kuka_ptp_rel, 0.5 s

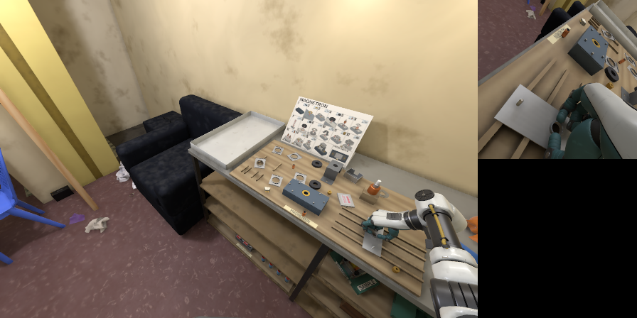R joints 31 43 50 72 -85 -84, 449 -508 19, 0 0 -100, 55 83 0, 7, tips 18 30 106, 19 61 107, 6 43 73, -10 40 65, -21 39 59. Torso joints 442. Base. Head 2 39. Camera 77 -3 696, 77 3 -64, 3 -100 0

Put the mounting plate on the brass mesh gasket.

PTP_REL {A1 -3.97, A2 2.14, A3 9.27, A4 2.48, A5 0.68, A6 8.83}
GRIP(0.0)
SET_thumb({thumb_x 0.0, thumb_y 3.2, thumb_z 0.0})
SET_index({index_x 0.2, index_y -4.8, index_z -1.3})
SET_middle({middle_x 0.1, middle_y 0.1, middle_z -4.2})
SET_ring({ring_x 0.1, ring_y -0.1, ring_z -4.0})
SET_little({little_x 0.0, little_y 0.6, little_z -3.5})
